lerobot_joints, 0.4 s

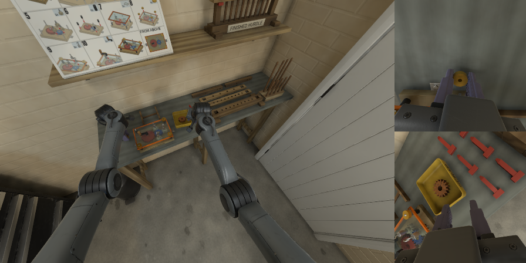R joints 47 -19 -9 53 8 -72 24, 728 26 98, 45 22 -87, -17 -93 -32, 35. L joints 54 10 5 38 46 -93 49, 649 428 33, 0 0 -100, 96 27 0, 26. Torso joints 667. Base. Head 0 56. Camera 231 0 708, 56 0 -83, 0 -100 0
{"right_j1.pos": 46.9, "right_j2.pos": -19.3, "right_j3.pos": -9.2, "right_j4.pos": 52.7, "right_j5.pos": 8.5, "right_j6.pos": -72.3, "right_j7.pos": 24.2, "right_grip.pos": 37, "left_j1.pos": 53.8, "left_j2.pos": 10.2, "left_j3.pos": 5.0, "left_j4.pos": 37.9, "left_j5.pos": 45.7, "left_j6.pos": -93.1, "left_j7.pos": 49.0, "left_grip.pos": 27, "t1.pos": 666.7, "forward.pos": 0.0, "left.pos": 0.0, "turn_left.pos": 0.0, "pan.pos": -0.1, "tilt.pos": 56.0}

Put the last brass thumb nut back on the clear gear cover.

{"right_j1.pos": 46.9, "right_j2.pos": -19.3, "right_j3.pos": -9.2, "right_j4.pos": 52.6, "right_j5.pos": 8.4, "right_j6.pos": -72.1, "right_j7.pos": 24.2, "right_grip.pos": 37, "left_j1.pos": 62.2, "left_j2.pos": 10.1, "left_j3.pos": -0.1, "left_j4.pos": 29.7, "left_j5.pos": 63.5, "left_j6.pos": -95.7, "left_j7.pos": 79.3, "left_grip.pos": 16, "t1.pos": 667.6, "forward.pos": 0.1, "left.pos": 0.1, "turn_left.pos": 0.0, "pan.pos": -0.1, "tilt.pos": 56.0}
